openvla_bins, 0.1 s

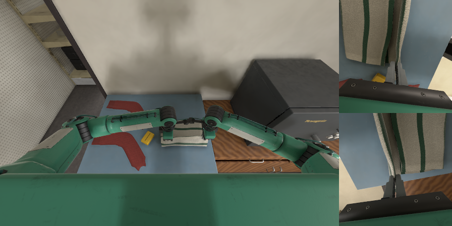R 195 133 706, 1 58 81, 3 -81 58, 4. L -7 138 703, 0 59 80, -2 80 -59, 4. Base. Head 0 54. Camera 1569, 0 -58 -81

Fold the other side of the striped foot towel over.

128 115 139 128 128 128 0 128 115 140 128 128 128 0 128 128 128 128 128
